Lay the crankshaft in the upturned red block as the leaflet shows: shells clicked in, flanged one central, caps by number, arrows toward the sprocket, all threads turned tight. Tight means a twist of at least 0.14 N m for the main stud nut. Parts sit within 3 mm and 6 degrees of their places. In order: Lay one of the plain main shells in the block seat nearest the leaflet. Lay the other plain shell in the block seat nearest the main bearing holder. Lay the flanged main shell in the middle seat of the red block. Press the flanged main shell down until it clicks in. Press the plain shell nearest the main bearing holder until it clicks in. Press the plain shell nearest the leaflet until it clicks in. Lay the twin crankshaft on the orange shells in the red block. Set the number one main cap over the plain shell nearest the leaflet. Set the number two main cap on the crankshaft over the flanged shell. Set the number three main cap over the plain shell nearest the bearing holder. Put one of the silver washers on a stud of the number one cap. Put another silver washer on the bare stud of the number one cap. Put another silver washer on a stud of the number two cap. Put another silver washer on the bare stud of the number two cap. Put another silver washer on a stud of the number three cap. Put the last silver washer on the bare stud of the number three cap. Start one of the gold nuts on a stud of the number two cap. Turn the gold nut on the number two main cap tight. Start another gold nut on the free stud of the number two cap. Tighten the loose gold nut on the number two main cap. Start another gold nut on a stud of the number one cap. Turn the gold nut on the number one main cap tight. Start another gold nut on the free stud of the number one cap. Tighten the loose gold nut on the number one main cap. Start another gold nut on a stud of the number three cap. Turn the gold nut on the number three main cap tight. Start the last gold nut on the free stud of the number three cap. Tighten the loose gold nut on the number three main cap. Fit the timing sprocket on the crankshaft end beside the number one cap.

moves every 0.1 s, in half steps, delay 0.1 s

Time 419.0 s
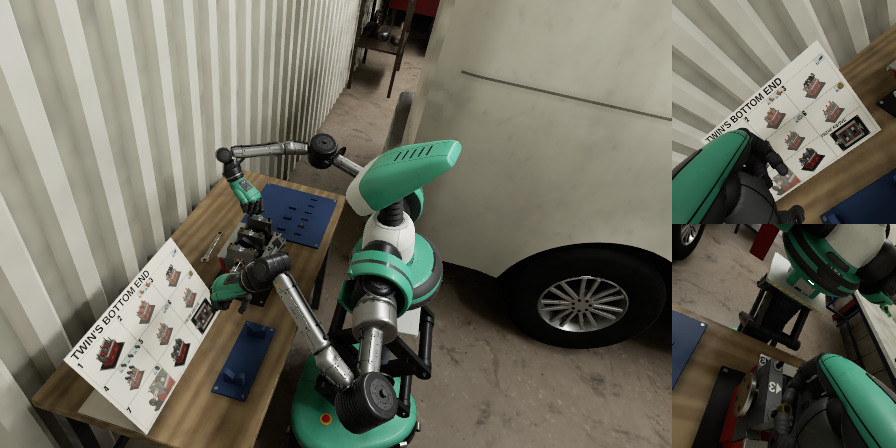C539 R458729531499600499586500449002t518534606i519558608m507545563r490543556l478542551e513679563 L464707413500600500597500476022t515479624i515428625m506457574r490460566l479461560e542692349

hold
hold
R500504500499500498500
R502508499
R502510499499500498500
R500510500
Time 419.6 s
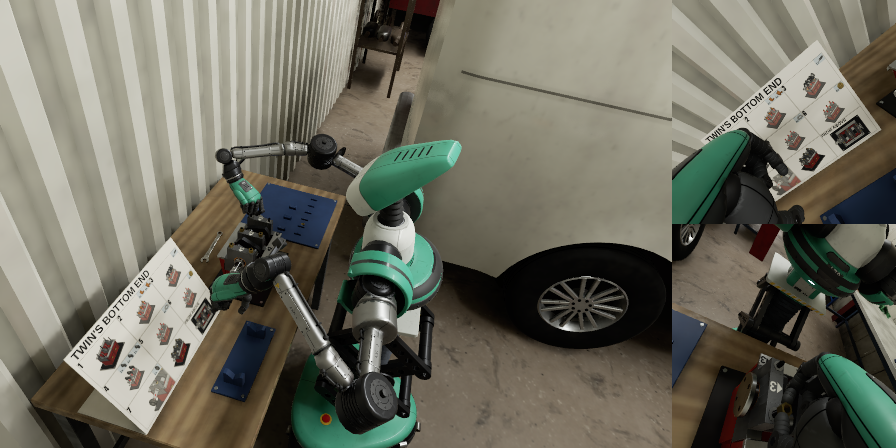C539 R458730531500600499586499449002t518534606i519558608m507545563r490543556l478542551e513680563 L464708413500600500597500476022t515479624i515428625m506457574r490460566l479461560e542692349

R500510500
R500508500
R500508500
R500508500
R500506500t500503499i501494497
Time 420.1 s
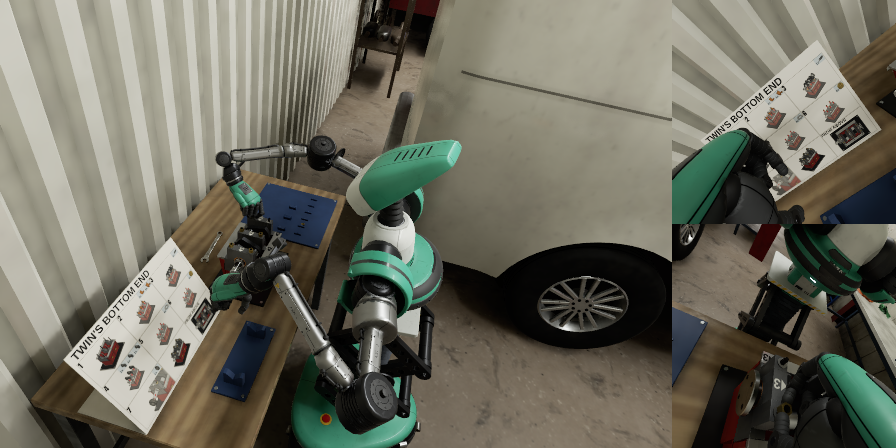C539 R458733531501600499586499449002t518534606i519558608m507545563r490543556l478542551e513681563 L464707413500600500597500476022t515479624i515428625m506457574r490460566l479461560e542692349

R500500500
hold
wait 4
R498500501501512502500
R498500501501526502500t500508497i502491495m500500501r500499501l501499501
R499500503501542502500t501514493i503486491
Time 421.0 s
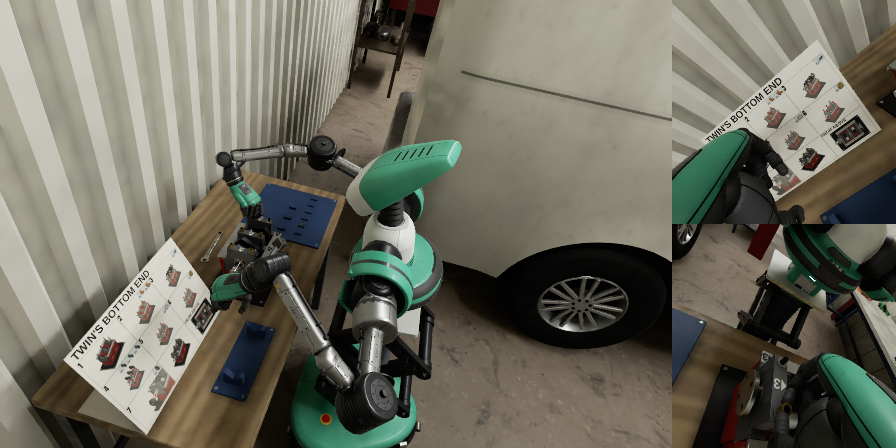C539 R458733531500600499584499446003t518534606i519558607m507545563r490543556l478542551e514681564 L464708413500600500597500476022t515479624i515428625m506457574r490460566l479461560e542692349

R497500504500558500500t501516492i503484490e532492545
R497502504500584500500t501517491
R497502504501606502500m500500499r500501499l500501499e572486581
R498502505498616501500i503483489
R498502505498618501500t501516491e586476570 Le500502500
